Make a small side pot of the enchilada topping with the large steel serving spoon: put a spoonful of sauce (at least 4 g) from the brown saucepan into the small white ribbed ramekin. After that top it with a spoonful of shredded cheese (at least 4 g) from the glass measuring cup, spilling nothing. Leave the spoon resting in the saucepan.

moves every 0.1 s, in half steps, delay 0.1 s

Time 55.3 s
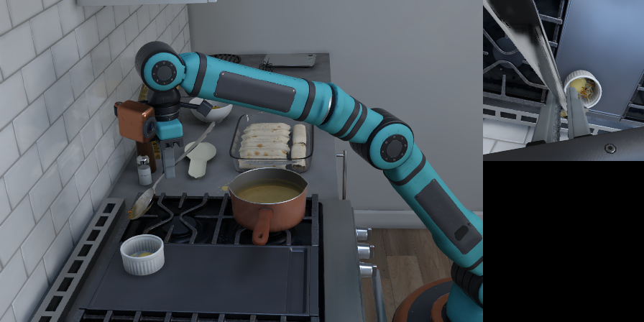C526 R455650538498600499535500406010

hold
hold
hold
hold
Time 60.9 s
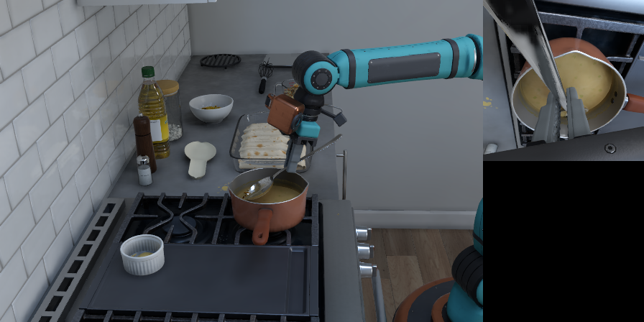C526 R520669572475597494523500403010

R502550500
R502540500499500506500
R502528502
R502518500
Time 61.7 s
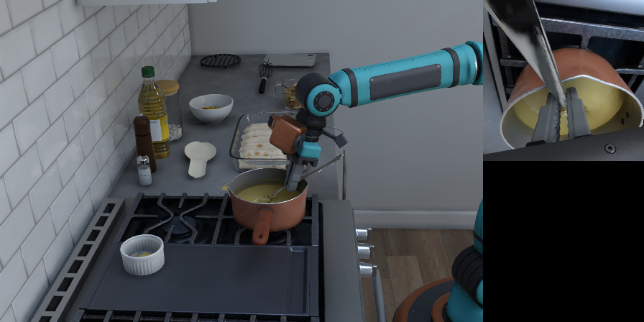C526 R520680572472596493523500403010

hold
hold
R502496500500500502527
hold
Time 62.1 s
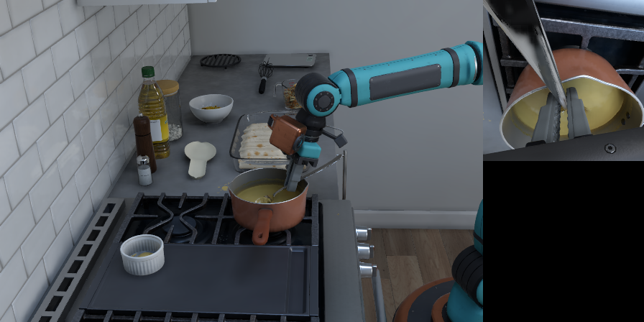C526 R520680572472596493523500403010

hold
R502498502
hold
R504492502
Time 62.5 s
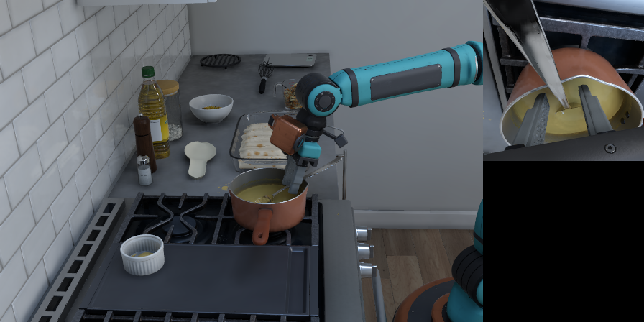C526 R520680572471595493524500403037

R508484501
R512466503
R519448504500500500540
R527430507499500506540
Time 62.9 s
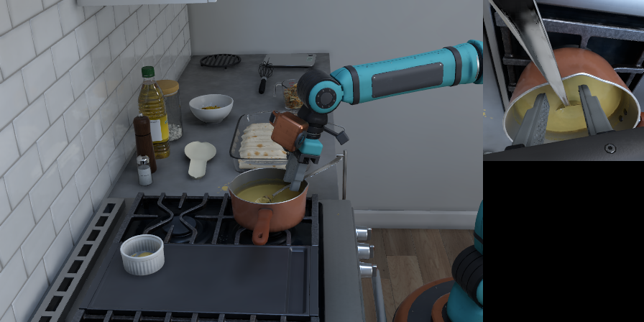C526 R521677572471595493523500403037

R537420510497500512538
R550416513494500523500
R560416514491500531500
R566418515490500537500
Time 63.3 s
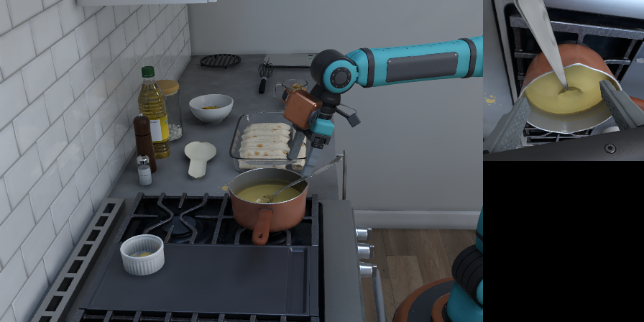C526 R528663574462592491523500403085

R566422517490500539500
R556436514492500535500
R541452510493500527500
R525472506496500517500
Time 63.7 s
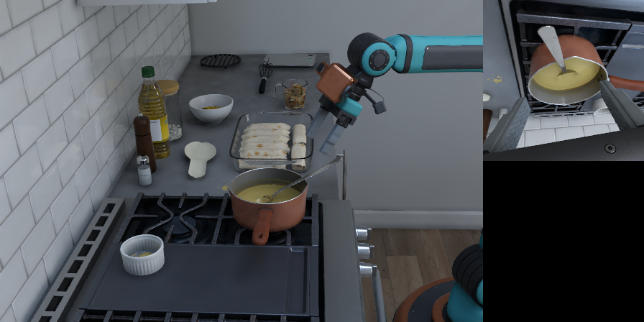C526 R538652577444582486524500403085

R512484503
hold
hold
hold
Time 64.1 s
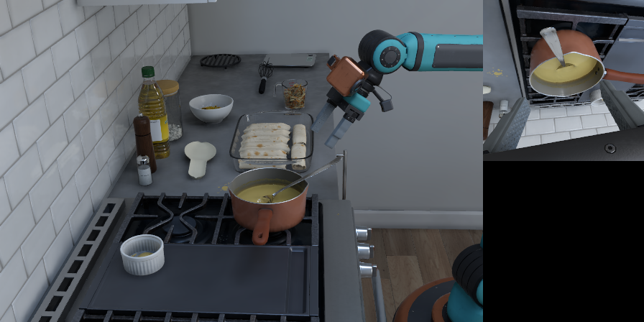C526 R539651577441580486523500403085

hold
hold
R504498498
hold
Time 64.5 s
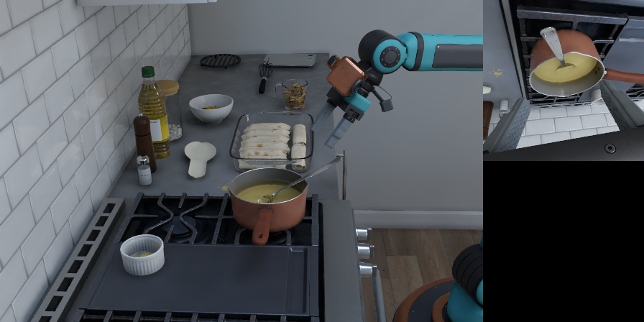C526 R539651577441580486523500403085

hold
hold
hold
hold
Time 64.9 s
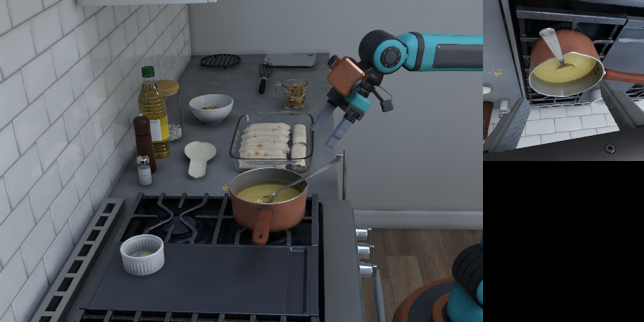C526 R539651577441580486523500403085

hold
hold
hold
hold
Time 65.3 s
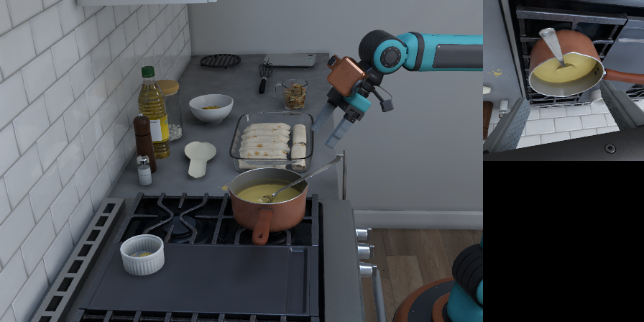C526 R539651577442580486523500403085

hold
hold
hold
hold
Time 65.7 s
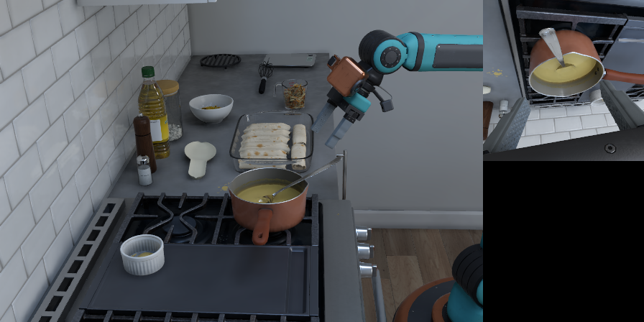C526 R539651577442580486523500403085

hold
hold
hold
hold
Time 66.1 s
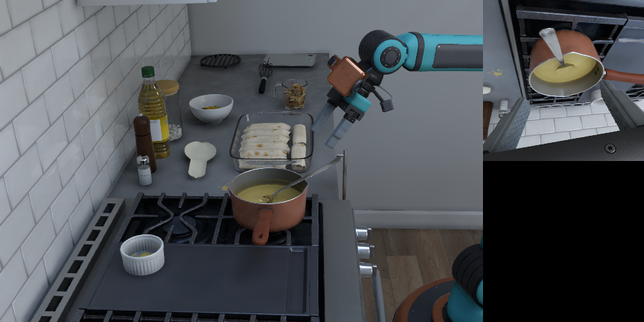C526 R539651577442580486523500403085

done
